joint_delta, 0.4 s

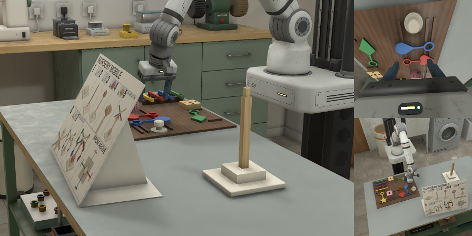R joints -2 37 113 -35 38 -56, 548 -59 900, -1 -35 -94, 100 -6 1, 76. Torso joints 539. Base. Camera 1359 1547 1338, -47 -84 -27, -87 49 1

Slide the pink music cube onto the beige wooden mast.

R556554493231570673500 B500500500
